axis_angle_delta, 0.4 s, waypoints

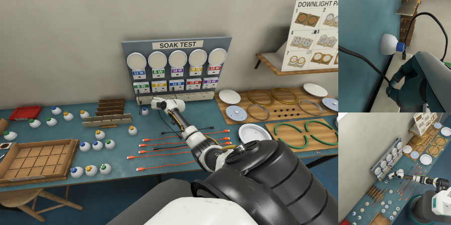R 618 -359 50, 72 -39 -58, 49 87 2, 0, tips 17 39 123, 17 54 125, 7 45 64, -10 42 57, -22 42 52. Base. Head -36 50. Camera 48 -45 717, 52 -38 -76, -59 -81 0

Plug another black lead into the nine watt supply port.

position: 0.8 -0.7 0.4; rotation: -0.58 -0.73 -0.34 1.3; thumb: 0.1 1.8 -0.8; index: 0.3 -1.8 -0.9; middle: 0.0 0.0 0.2; ring: 0.0 0.0 0.1; little: 0.0 0.0 0.0
base: 0.0 0.0 0.0
